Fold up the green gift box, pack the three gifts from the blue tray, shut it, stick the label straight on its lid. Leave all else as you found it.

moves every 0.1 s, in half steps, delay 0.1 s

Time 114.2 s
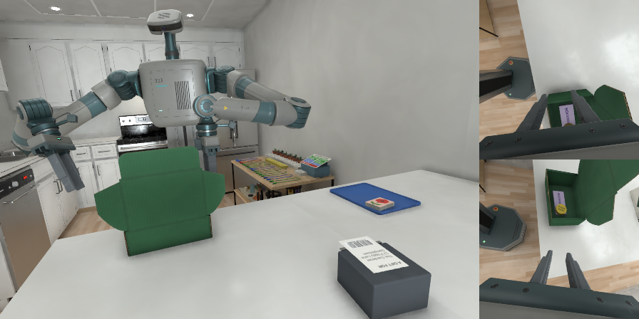C512 R368559431539591484506480402035e286526499 L474570451500600499533499405061e548513483

L695510526
L697510520500494500500
L699510516
L699510514500494498500
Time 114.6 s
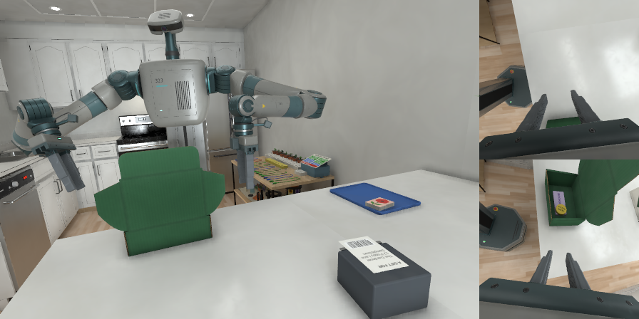C512 R369559431539591483506480402035e286526499 L503571454499600500535500406061e569506504

L699508514e569436615
L699508514500494498500
L699510514
L699510514500494500500
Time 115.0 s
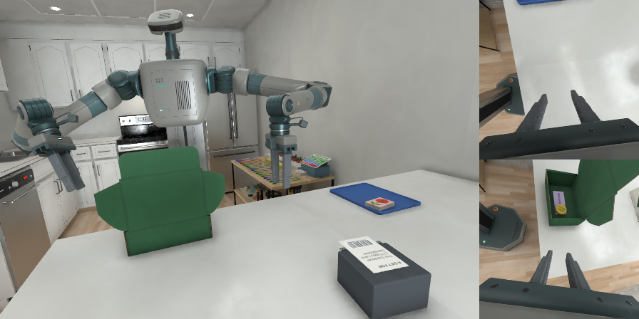C512 R369559431539591483506480402035e286526499 L533573455500600500537501407061e581497523

L699510514
L699508514498494498500
L697508514498494498500
L697508514
